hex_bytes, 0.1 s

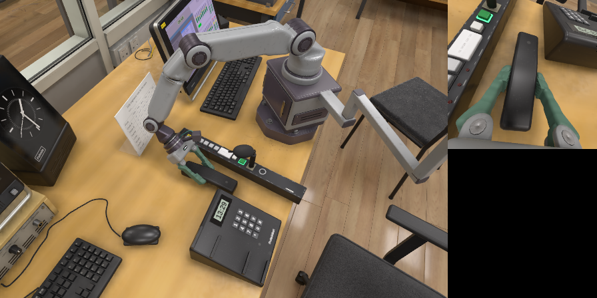R -27 772 512, 68 64 -36, -45 -3 -89, 39. Camera 799, 3 78 62, 100 -4 0

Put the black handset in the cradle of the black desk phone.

8278017E0800800800BF5
